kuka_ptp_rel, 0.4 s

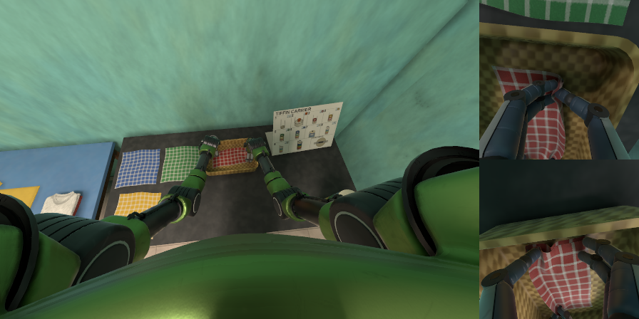R joints -11 11 67 -5 -38 -160, 574 -111 22, -1 14 -99, -100 6 2, 60, tips 0 -38 145, 12 43 146, -12 36 146. L joints -15 18 57 -16 -37 -156, 610 97 26, 0 0 -100, 100 -1 0, 0, tips 0 2 143, 12 -11 145, -12 -10 145. Torso joints 778. Base. Camera 95 -7 962, 43 -5 -90, -11 -99 0

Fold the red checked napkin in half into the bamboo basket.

R: PTP_REL {A1 0.05, A2 0.12, A3 -0.26, A4 0.05, A5 0.12, A6 -0.07}
R: GRIP(34.9)
R: SET_thumb({thumb_x 0.0, thumb_y 2.0, thumb_z -0.4})
R: SET_index({index_x 0.0, index_y -5.6, index_z -0.7})
R: SET_middle({middle_x 0.0, middle_y -5.3, middle_z -0.4})
L: PTP_REL {A1 0.01, A2 0.09, A3 -0.17, A4 -0.01, A5 0.05, A6 0.01}
